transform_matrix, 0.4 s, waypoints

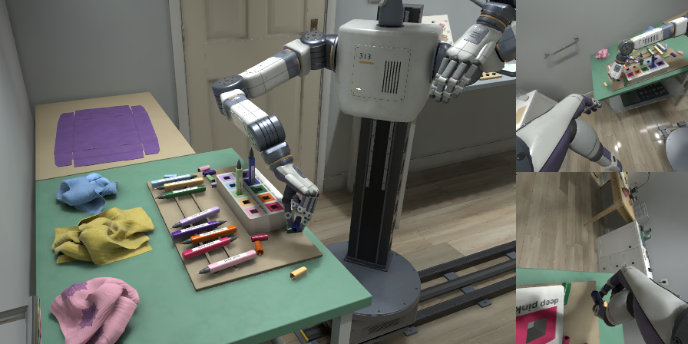R 652 -56 867, 39 0 -92, -12 99 -5, 4, tips 15 33 124, 16 59 126, 6 44 67, -10 41 59, -21 41 54. L 412 212 1162, -19 -9 -98, -87 47 12, 96, tips 15 12 123, 21 -106 124, 4 -106 125, -13 -107 122, -28 -104 102. Base. Camera 1511 245 1456, -81 -38 -45, -42 91 0
right matrix: -0.912 -0.120 0.392 0.652 -0.130 0.992 0.000 -0.056 -0.388 -0.051 -0.920 0.867; gripper: 0.004; thumb: 0.015 0.033 0.124; index: 0.016 0.059 0.126; middle: 0.006 0.044 0.067; ring: -0.010 0.041 0.059; little: -0.021 0.041 0.054
left matrix: -0.448 -0.874 -0.189 0.412 -0.878 0.470 -0.091 0.212 0.169 0.125 -0.978 1.162; gripper: 0.096; thumb: 0.015 0.012 0.123; index: 0.021 -0.106 0.124; middle: 0.004 -0.106 0.125; ring: -0.013 -0.107 0.122; little: -0.028 -0.104 0.102
base: 0.000 0.000 0.000

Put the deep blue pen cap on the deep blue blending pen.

right matrix: -0.994 0.103 0.034 0.607 0.106 0.991 0.082 -0.114 -0.025 0.085 -0.996 0.907; gripper: 0.000; thumb: 0.016 0.039 0.123; index: 0.017 0.052 0.124
left matrix: -0.449 -0.874 -0.188 0.412 -0.878 0.470 -0.091 0.212 0.168 0.125 -0.978 1.162
